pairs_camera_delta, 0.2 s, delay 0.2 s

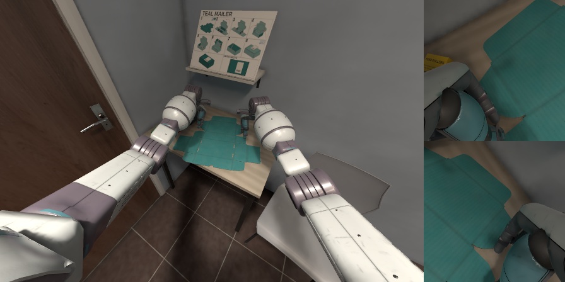R 207 -52 921, -4 86 52, 0 -52 86, 35, tips 21 20 153, 22 96 154, 9 54 93. L -85 -112 989, -13 90 42, -25 38 -89, 0, tips 21 -44 154, 24 -72 155, 8 -54 93. Base. Head 18 44. Camera 1422, 0 -72 -69

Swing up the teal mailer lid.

R: position x=+0 y=+14 z=+4 rotation rx=+0.0 ry=+0.4 rz=-0.4 grip=+1 thumb thumb_x=+0 thumb_y=+0 thumb_z=+0 index index_x=+0 index_y=+0 index_z=+0 middle middle_x=+0 middle_y=+0 middle_z=+0 | L: position x=+1 y=+11 z=+0 grip=+1 thumb thumb_x=+0 thumb_y=+0 thumb_z=+0 index index_x=+0 index_y=+0 index_z=+0 middle middle_x=+0 middle_y=+0 middle_z=+0
